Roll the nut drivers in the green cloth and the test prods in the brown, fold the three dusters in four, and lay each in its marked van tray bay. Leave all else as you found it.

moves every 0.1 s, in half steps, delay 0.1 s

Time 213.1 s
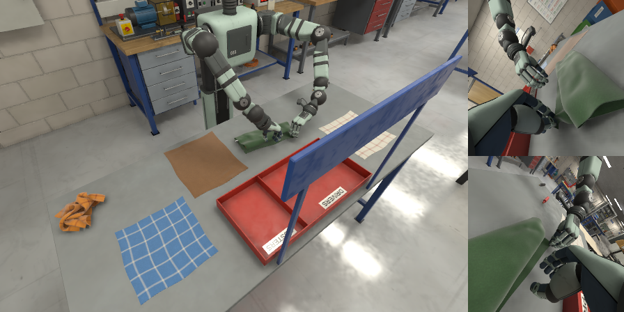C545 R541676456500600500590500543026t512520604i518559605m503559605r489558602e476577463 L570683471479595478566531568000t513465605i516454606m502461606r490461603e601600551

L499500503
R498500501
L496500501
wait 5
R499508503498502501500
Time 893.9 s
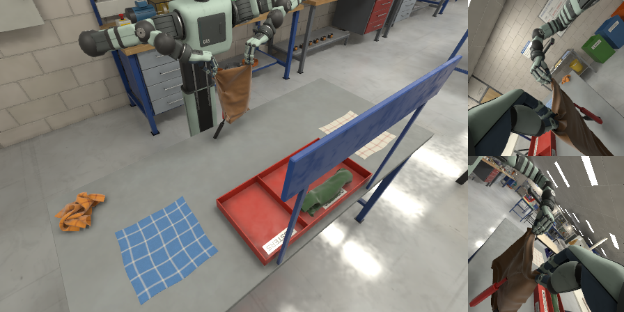C545 R479607475535593510591464519000t513534604i518543606m504543606r489538602e373579477 L516608502477593473561536571000t513469605i518458605m506459606r490462602e581562589

R516512516499502503500 L515512514
R516510516499502503500 L516512516503500497500
R516512516499504504500 L516512516
R516512516 L515512514501500497500
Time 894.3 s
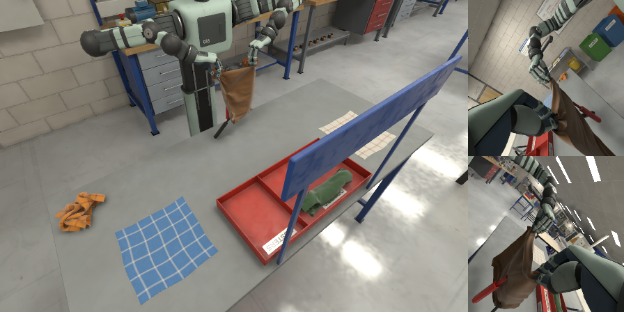C545 R484610478532594509593467517000t513534604i518543606m504543606r489538602e377578474 L520612505478594475561533572000t513469605i518458605m506459606r490462602e581564593

R515512514499502503500 L515512514503500497500
R515512514499502504500 L515512514503500497500
R514514512499504504500 L514516512503500497500
R514516512499506503500 L514518510
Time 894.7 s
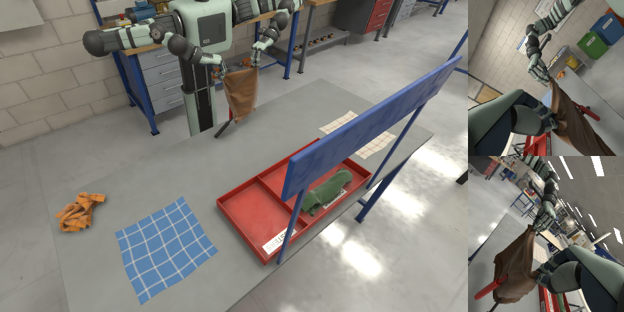C545 R487613481530595508594469515000t513534604i518543606m504543606r489538602e380577471 L523614507480595477562531572000t513469605i518458605m506459606r490462602e582565596

R512518511499506503500 L514518510503500497500
R512518511499506504500 L512518511
R512518511499508504500 L512516511503500497500
R514516510499508503500 L512516511
